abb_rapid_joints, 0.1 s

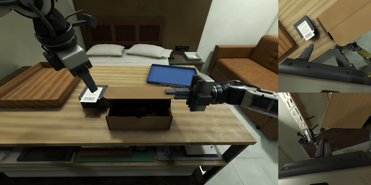R joints 73 59 -89 101 -1 51 -7, 426 -86 1047, -3 100 0, -14 0 -99, 2. L joints 129 48 -108 116 -75 80 18, 421 167 1098, 28 -5 -96, -71 -68 -17, 71. Torso joints 404. Base. Head 2 39. Camera 126 2 1289, 78 2 -62, 3 -100 0
T_ROB_R: MoveAbsJ [73.1,59.4,-89.0,100.7,-1.2,50.5,-7.1], vmax, fine, tool0;
T_ROB_R: g_MoveTo 2.2;
T_ROB_L: MoveAbsJ [129.3,47.5,-108.1,115.9,-75.3,80.0,18.2], vmax, fine, tool0;
T_ROB_L: g_MoveTo 70.7;
Set_torso [404.3];
Set_base [0.0,0.0,0.0];
Set_head [1.5,38.6];

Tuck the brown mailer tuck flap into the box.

T_ROB_R: MoveAbsJ [68.6,59.2,-85.8,100.3,-3.5,50.7,-20.3], vmax, fine, tool0;
T_ROB_R: g_MoveTo 0.0;
T_ROB_L: MoveAbsJ [129.2,40.3,-104.8,110.9,-70.8,82.7,10.5], vmax, fine, tool0;
T_ROB_L: g_MoveTo 78.7;
Set_base [0.1,0.0,0.0];
Set_head [1.6,38.6];
